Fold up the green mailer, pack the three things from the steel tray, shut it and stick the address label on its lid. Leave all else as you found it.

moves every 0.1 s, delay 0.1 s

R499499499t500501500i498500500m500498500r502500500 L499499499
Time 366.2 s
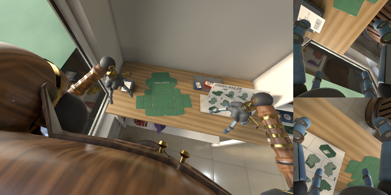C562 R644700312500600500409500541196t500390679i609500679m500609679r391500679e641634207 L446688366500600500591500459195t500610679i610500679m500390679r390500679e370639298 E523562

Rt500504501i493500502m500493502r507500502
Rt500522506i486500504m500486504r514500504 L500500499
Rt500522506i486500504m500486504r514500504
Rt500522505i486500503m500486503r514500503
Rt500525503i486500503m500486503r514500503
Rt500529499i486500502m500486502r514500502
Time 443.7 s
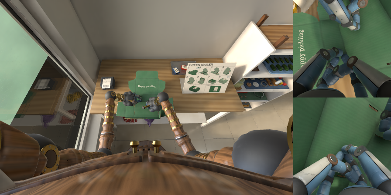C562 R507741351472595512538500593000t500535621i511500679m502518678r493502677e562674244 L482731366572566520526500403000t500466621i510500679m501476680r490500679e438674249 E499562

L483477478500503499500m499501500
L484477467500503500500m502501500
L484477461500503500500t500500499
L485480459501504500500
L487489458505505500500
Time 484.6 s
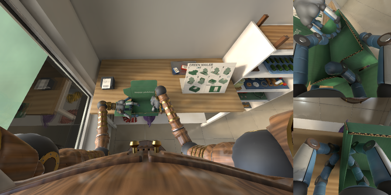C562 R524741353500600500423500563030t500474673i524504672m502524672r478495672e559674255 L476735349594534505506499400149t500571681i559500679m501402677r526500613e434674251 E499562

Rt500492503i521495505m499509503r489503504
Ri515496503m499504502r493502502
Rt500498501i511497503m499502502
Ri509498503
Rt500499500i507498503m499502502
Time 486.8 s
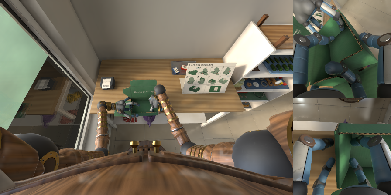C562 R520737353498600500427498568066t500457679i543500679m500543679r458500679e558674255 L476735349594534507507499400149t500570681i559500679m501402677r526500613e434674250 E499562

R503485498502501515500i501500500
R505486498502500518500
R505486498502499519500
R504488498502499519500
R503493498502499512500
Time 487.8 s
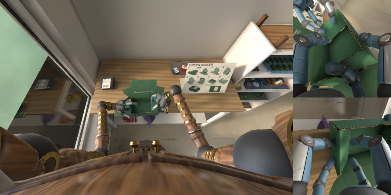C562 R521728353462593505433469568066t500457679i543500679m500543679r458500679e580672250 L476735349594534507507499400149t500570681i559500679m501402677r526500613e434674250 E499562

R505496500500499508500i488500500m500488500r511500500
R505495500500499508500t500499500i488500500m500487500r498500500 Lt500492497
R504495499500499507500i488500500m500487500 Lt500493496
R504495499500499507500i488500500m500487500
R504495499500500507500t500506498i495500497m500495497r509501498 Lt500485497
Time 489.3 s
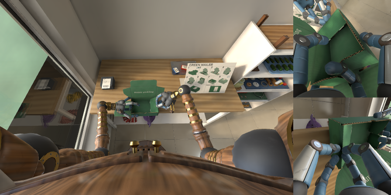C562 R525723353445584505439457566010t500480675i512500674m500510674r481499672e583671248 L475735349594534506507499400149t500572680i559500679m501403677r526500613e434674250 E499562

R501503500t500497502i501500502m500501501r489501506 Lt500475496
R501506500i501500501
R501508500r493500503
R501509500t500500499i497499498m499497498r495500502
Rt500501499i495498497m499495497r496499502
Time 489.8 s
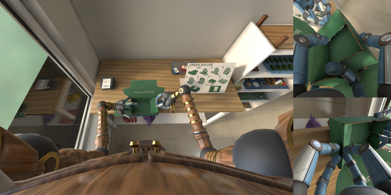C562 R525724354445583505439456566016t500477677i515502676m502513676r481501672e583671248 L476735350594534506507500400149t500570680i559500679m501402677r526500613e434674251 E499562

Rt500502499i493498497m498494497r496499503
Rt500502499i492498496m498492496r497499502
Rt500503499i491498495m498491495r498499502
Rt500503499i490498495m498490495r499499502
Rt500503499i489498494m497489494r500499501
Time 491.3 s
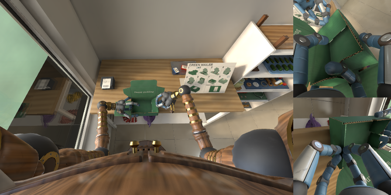C562 R525725354445583505440456566009t500484673i514502676m503512676r484500671e582671248 L476735350594535506507500400149t500570680i559500679m501402677r526500613e434674251 E499562

Rt500506496i478498485m497478485r509500495
Rt500507496i477498484
Rt500508496i476498484m498476484r508502495
Ri475498483m498476483r509502495
Rt500509495i475498482m498475482r510502494
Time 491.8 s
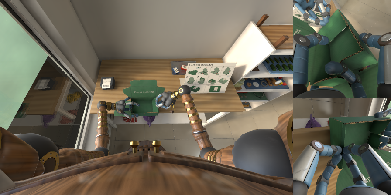C562 R525725354445583505439456566008t500485673i514502676m502512676r487498670e582671248 L476735350594535506506500400149t500570680i559500679m501402677r526500613e434674251 E499562

hold
Lt500516500m500497501
Lt500514500m500493499
Lt500521498m500491498
Lt500517498m500489497
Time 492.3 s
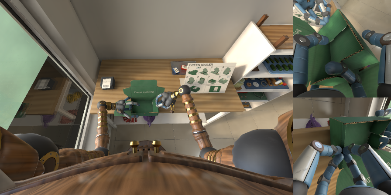C562 R525725354445583505439456566008t500485673i513503676m502512676r492499667e582671248 L475735350594535506507500400165t500582680i559500679m501397677r526500613e434674251 E499562

Lt500510500m500493499
hold
Lt500503501m500498500
Lt500505500m500497500
Lt500506500m500497500
Lt500506500
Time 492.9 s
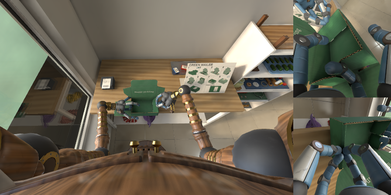C562 R525725354445583505439456566008t500485673i513503676m502512676r492499667e582671248 L476735350594534506507499400190t500597680i559500679m501388675r526500613e434674251 E499562

Lt500506499
Lt500507499
Lt500507499
L498499499t500506499
R500506498499501503500 L487495498t500507498
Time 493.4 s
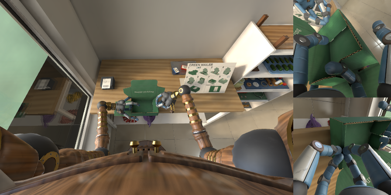C562 R525725354445583505439456566008t500485673i513503676m502512676r492499667e582671248 L476735350594534506507499400195t500608679i559500679m501385675r526500613e434674251 E499562

R500506498499501506500 L476490496t500507498
R501506498499501507500 L471488495t500507497m500499500
R501506499500501507500i475497482r504501497 L470488495t500507497m499499501
R500506499500501507500m498474481 L471488496t500507497m499503503
R500506499499501506500t500506497i478497485m498477484r501501500 L473489496m499501501
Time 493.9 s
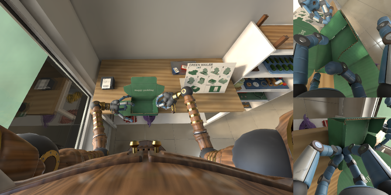C562 R525725354436577504444450566007t500485672i513503675m502512676r492499667e582671247 L463730348594535507507500400195t500619675i559500679m501384675r526500613e433674251 E499562

R500505499499501504500t500506496i477497484m498476483r502500499 L483493498m500500501
Rt500507496i476497483m498475482r503500498 Lm500498499
Ri475497482m498474481r504500497
hold
Rt500508496
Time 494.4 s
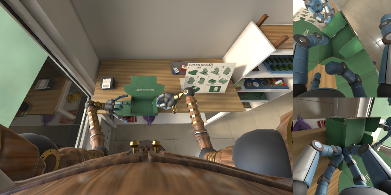C562 R525725354431573504448447567007t500485672i513503675m502512676r492499667e582671247 L456727347594534507507499400195t500624673i559500679m500384676r526500613e432674252 E499562

L500500499
Lt500490504i494500502m500508503r496500511
Lt500476510m500514505
Lt500475510m500514505r496500511
Lt500475508i494500502m500514505r495500511
Lt500474505i494500502m500514504r495500511
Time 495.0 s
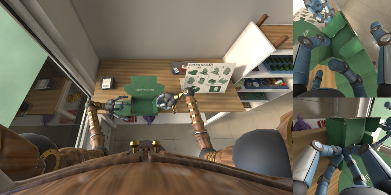C562 R525725354432573504448447567007t500486672i513503676m502512676r492499667e582671247 L456727347594534506507499400184t500600683i554500681m500397680r522500625e432674252 E499562

Lt500474503m500514503r494500510
Lt500474502i494500502m500514503r494500511
Lt500474499i494500501m500514502r493500510
Lt500474498i494500501m500514502r493500510
Lt500475496i492500500m500515501r492500510
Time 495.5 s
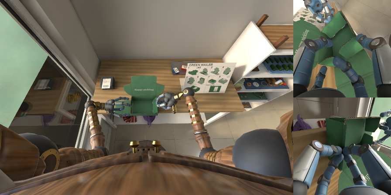C562 R525725354432573504448447567007t500485672i513503676m502512676r492499667e582671247 L456727347594534506507499400122t500559687i546500684m500417685r513500641e432674252 E499562

Lt500479496i491500499m500514500r492499509
Lt500482496i490500498m500514500r492499509
Lt500484496i490500498m500514499r491500509
R499506499 Lt500485496i491500498m500513499r492500508
R498508499 Li491500498m500512499r494500506
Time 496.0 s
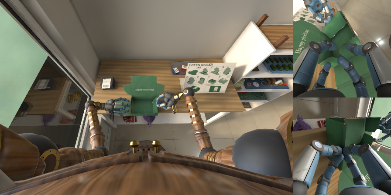C562 R525725354432573504448447567007t500486672i513503675m502512676r492499667e582671247 L456727347594534506507499400069t500527681i533500682m500439685r501500655e432674252 E499562

R498510499 Li491500498m500510500r496500505
R498512499 Li491500498m500509500r497500505
R499512499 Lm500509499r497500504
Li496500499m500510499r497500504
Rr503500498 Lm500510499r497500504
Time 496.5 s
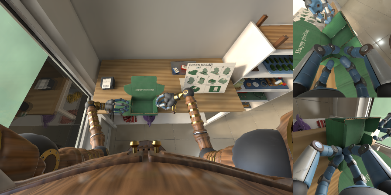C562 R525726354431572504448446567007t500487671i513504675m502513676r493500666e581671248 L456727348594534507507500400047t500520679i521500680m500453684r495500663e432674253 E499562

Lm500509499
Lm500510499r497500504
Lt500508499i506500500m500494499r509500494
Lm500486503r510500492
Lt500521507i506500500m500486503r510500492
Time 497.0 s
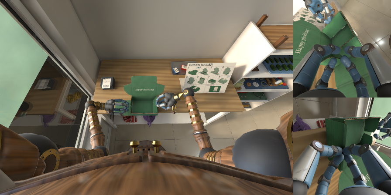C562 R525726354431572504448446567007t500487671i513504675m502513676r493500666e581671248 L456727348594534507507500400042t500523678i522500679m500462683r496500664e432674253 E499562

Lt500521506i506500500m500486503r510500491
Lt500521505i506500500m500486502r509500491
Lt500522503i506500499m500486501r509500490
Lt500522502i506500499m500485501r509500490
Lt500522501i506500499m500485500r508500490
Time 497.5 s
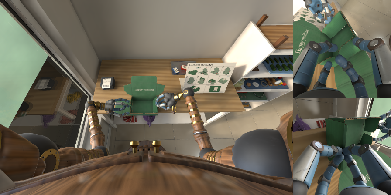C562 R525726354431572504448446567007t500487671i513504675m502513676r493500666e581671248 L456727348594534507507500400097t500555686i531500678m500439687r510500650e432674253 E499562

Lt500522499i506500499m500485500r508500490
Lt500522498i507500500m500485499r507500490
Lt500522497i508500500m500485498r507500489
Lt500522495i509500501m500485498r506500489
Lt500522494i509500501m500485497r506500489
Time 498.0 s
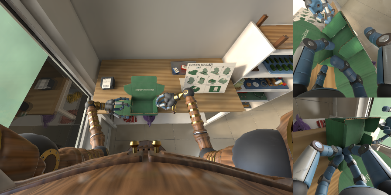C562 R525726354431572504448446567007t500487671i513504675m502513676r493500666e581671248 L456727348594534507507500400154t500590684i540500678m500417686r521500635e432674253 E499562

Lt500520494i510500501m500486497r505500490
Lt500514495i509500500m500488496r503500491
Lt500511496i509500500m500489496r501500493
R499510500 Lt500509497i510500500m500489496r500500495
Lr500500495
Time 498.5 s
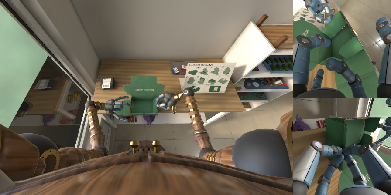C562 R525726354431572504448446567007t500487671i513504675m502513676r493500666e581671248 L456727348594534506507500400195t500617676i554500678m500397681r527500621e432674253 E499562

R499509499 Lt500507497m500495498r500500495
Lt500506497r500500495
R499508499 Lr499500496
hold
hold
R499507499
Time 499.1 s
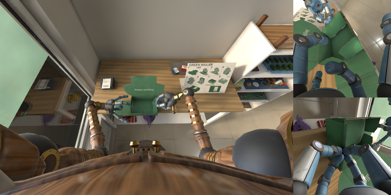C562 R524726354431572504448447567007t500487671i513504676m502513676r493500666e581671247 L456727348594534506507499400195t500626672i560500678m500391679r526500613e432674253 E499562

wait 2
L506505511501505500500
L511510521501509500500
L515509517500506500500
L517507505
L518506498
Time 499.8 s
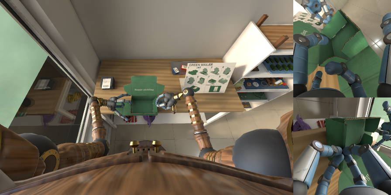C562 R524726353431572504448447567007t500487671i513504676m502513676r493500666e581671247 L460730353594534499499500400195t500627672i560500678m500391679r526500613e432673263 E499562

L518506498
L517506500500500500500
L516506500
L509504500
hold
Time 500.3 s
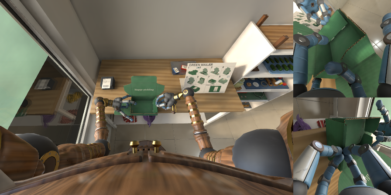C562 R524726354431572504448447567007t500487671i513504676m502513676r493500666e581671247 L470734353594534498498500400195t500627672i560500678m500391679r526500613e433673262 E499562

L500499499
hold
Lt500489505m500501499
Lt500486507m500509503
Lt500477510m500510503
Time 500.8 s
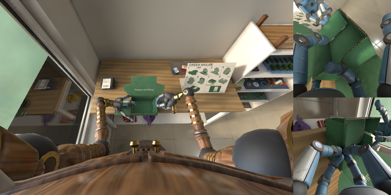C562 R524726354431572504448447567007t500487671i513504676m502513676r493500666e581671247 L470734353594534499498500400195t500624673i560500678m500391679r526500613e433673261 E499562

Lt500479507m500511503
Lm500511503
Lt500489502m500513503
Lt500490501m500514503
Lt500490501m500513503
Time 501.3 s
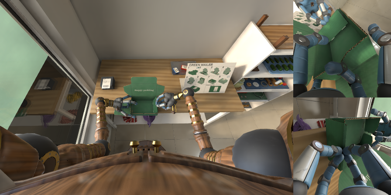C562 R524726354431572504448447567007t500487671i513504676m502513676r493500666e581671247 L470734353594534499499500400175t500596683i560500678m500402682r526500613e433673261 E499562

Rt500506497i476496484m498475483r502500499 Lt500491500m500511502
Ri475496483m498474482 Lt500492499
Rt500504498i479496486m498478485r499500500 Lt500492499
Rt500500501i484496490m498483489r495500503 Lt500492498
Rt500496503i490496494m498488494r490500506 Lt500490498
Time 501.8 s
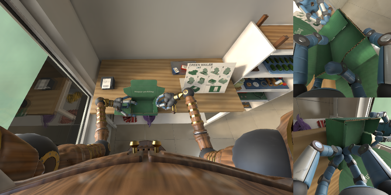C562 R524726354431572504448447567007t500487671i513504676m502513676r492500667e581671247 L470734353594534499499500400156t500583683i560500678m500408683r526500613e433673261 E499562

Rt500493504i495496497m498494497r486500508 Lt500488498
Rt500490505i499496499m498498499r485500507 Lt500484498
R499508499500500499500t500492504
Rr486500508 Lt500486498
Rm497497499 Lt500483497
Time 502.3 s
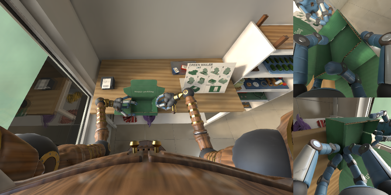C562 R524726354431572505448446567016t500478676i515503676m503514676r487501669e581671247 L470734353594534499499500400149t500574680i560500678m500405682r526500613e433673260 E499562

Lt500479497
Ri497496499 Lt500476496
Lt500475496
Lt500475496
hold
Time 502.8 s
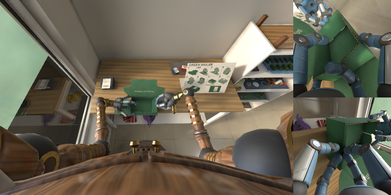C562 R524726354431572505448446567018t500477676i515504676m503514676r486501669e582671247 L471734353594534498498500400149t500569679i560500678m501400681r526500613e433673261 E499562

hold
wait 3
Ri497495499
hold
Rm496497499
hold
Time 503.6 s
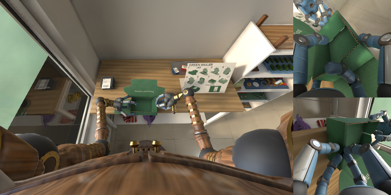C562 R524726354431572505448446567018t500477676i515504676m503514676r486501669e582671247 L471734353594534497497500400149t500568679i560500678m501399680r526500613e433673262 E499562

hold
Ri498495499
Rr499500500
hold
Rm495498499
hold
hold
hold
hold
Ri499494499
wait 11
Rm494499499
hold
hold
hold
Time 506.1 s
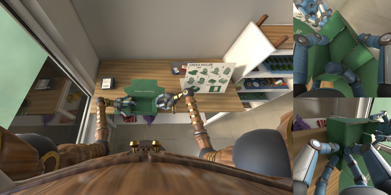C562 R524726354431572505448446567018t500477676i516504675m503515675r474500676e581671247 L471734353594534497497500400150t500568679i560500678m501398680r526500613e433673262 E499562

Ri499494500m495498500
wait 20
Re493502500
Re487503499
Re485503499
Re486502500
Re487502500
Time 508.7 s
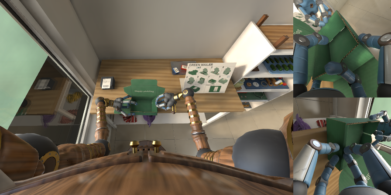C562 R524726354431572505449446567018t500477676i516504675m503514675r474500676e578672247 L471734353594534497497500400150t500568679i560500678m501398680r526500613e433673262 E499562

Re488502501
Re488502501
R501505498m494499500
R501501498t500497501i505494502m494505502r498500501
R502496498t500491502i516494503m495516503r493500502
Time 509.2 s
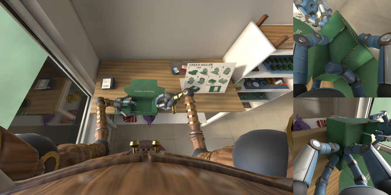C562 R524726354431572505448446567018t500477676i516504675m503515675r474500676e573673246 L471734353594534497497500400150t500568679i560500678m501398680r526500613e433673262 E499562

R503493498t500488502i521495503m496522503r491500502
R502492498501498499500i518498502m499519502r492500502
R501492497503493497500i510500501m500511501
R500494497505488494500i503501501m501504501
R500495497505485493500
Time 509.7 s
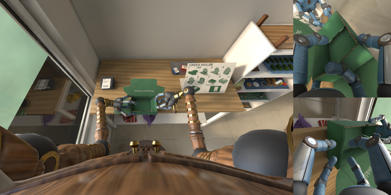C562 R525722353434575502442447561053t500464679i537498678m498537679r465500679e572673246 L470734353594534498498500400150t500566679i560500678m500397679r526500613e433673260 E499562

R500495497505484493500m501499500
R500495496505485493500
R501495496506485493500i499501500m501499500
R501496496506485493500
R500496496505485492500
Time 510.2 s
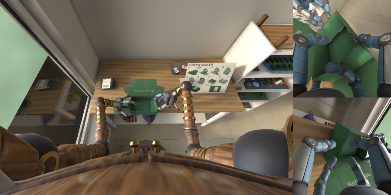C562 R526720351445583493420450535053t500464679i537500679m500536679r464500679e564674252 L471734352594534498498500400150t500566679i560500678m500397679r526500613e433673260 E499562

R500496497505485492500
R500496498506485493500
R500497498506484493500
R500497499505484493500
R500497500505485493500
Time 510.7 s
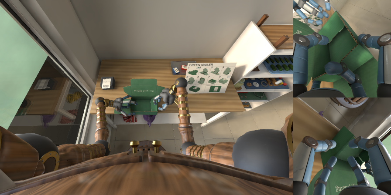C562 R527719350460591488408460504052t500464679i536500679m500536679r464500679e557674255 L471734352594534499498500400150t500566679i560500678m500397679r526500613e433673260 E499562

R500498500506486493500
R499498500506485493500
R500499500506485492500
R500499501506485493500
R500499501506485493500
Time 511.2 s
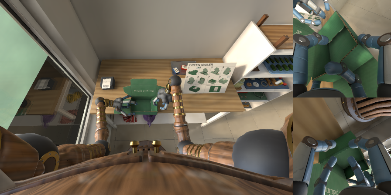C562 R528718351477597489407474473052t500464679i536500679m500536679r464500679e553673257 L471734352594534499498500400150t500566679i560500678m500397679r526500613e433673260 E499562

R500499502506485493500
R500500502506485493500
R500500502506486493500
R500500501506486493500
R500500501506485493500
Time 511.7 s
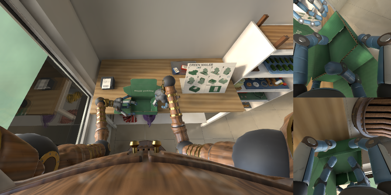C562 R528718353492600495417491446052t500464679i536500679m500536679r464500679e552673257 L471734352594534499498500400150t500566679i560500678m500397679r526500613e433673260 E499562

R500499502505486494500
R500499501503492497500
R501500500501498499500
R501500499
hold
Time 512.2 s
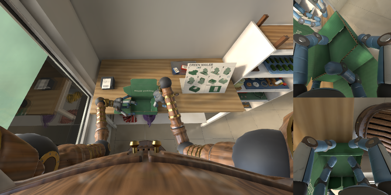C562 R528718354500600500426500432052t500464679i536500679m500536679r464500679e553673256 L471734352594534499498500400150t500566679i560500678m500397679r526500613e433673260 E499562

hold
hold
R501499498
R502500498
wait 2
R500500499
R499505502500499500500
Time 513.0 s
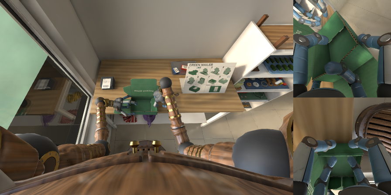C562 R529718354500600500426500433052t500464679i536500679m500536679r464500679e554673256 L471734352594534499498500400150t500566679i560500678m500397679r526500613e433673260 E499562

R499510506500498500500
R499509504
R499507501
R500508499501500500500m499500500
R501510499
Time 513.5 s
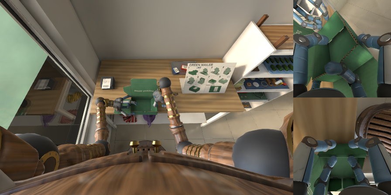C562 R528722356500600499427499431052t500464679i536500679m502535678r466499678e552673257 L471734352594534499498500400150t500566679i560500678m500397679r526500613e433673260 E499562

R501512499r497502502
R501514499m496502502
Rm495503503r495503503
Rm494504504r494504504
Rm493504505r493505505
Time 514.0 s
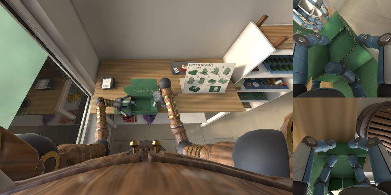C562 R527723357498600500428499431050t500464679i536500679m504533676r468497676e553673257 L471734353594534499498500400150t500566679i560500678m500396679r526500613e433673262 E499562

Rm492505505r492505505
Rr492506505 Lt500507500m500500501
Rm491506505r491506505 Lt500511500m500502503
Rm491506505r490506505 Lt500515499m500505503
Rm490507505r490507505 Lt500508499m501505503
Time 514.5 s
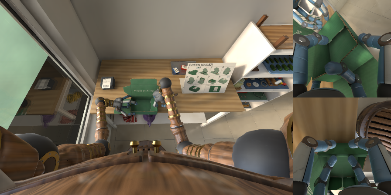C562 R527722357497600500427498431050t500464679i536500679m503534677r467498677e553673258 L471734353594534499499500400158t500571680i560500678m500393679r526500613e433673262 E499562

Rm490507505r489507505 Lt500498500m501504502
Rm489508505r489507505 Lt500493500m501503502
Rr488507505 Lt500493501m501502502
Rm489508505r488508505 Lm501502501
Rm489508505r488508505
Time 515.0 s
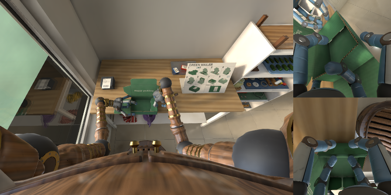C562 R528722357497600500427498431050t500464679i536500679m502534678r467499678e552673258 L470734354594534499499500400163t500573679i560500678m500390680r526500613e433673262 E499562

Rm488509505r487508505 Lt500499500m501502500
Lm501501499
Rr487508505 Lm501500499
Rm488509504r487508505 Lm501502500
Rm488510504r486508505
Lm501504502
Rm488510504r486508505 Lm500507502
Rm487510504
Rr485508505 Lm499506501
Lm499506501
